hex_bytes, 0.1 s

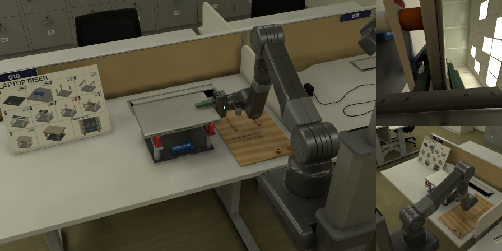R 20 1070 1507, -94 0 -33, 0 -100 0, 32. Base. Camera 1213, -1 61 79, 100 2 0

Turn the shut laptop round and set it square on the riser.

807807803800800800B5E800800800
